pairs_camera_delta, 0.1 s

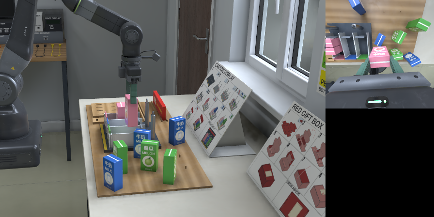R -111 -39 1609, -2 94 35, 28 34 -90, 55. Base. Camera 1575, 2 -94 -35

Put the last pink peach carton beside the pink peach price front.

position x=-25 y=-23 z=+58 rotation rx=+0.4 ry=+1.4 rz=+0.3 grip=-10 | base forward=+0 left=+0 turn_left=+0.0
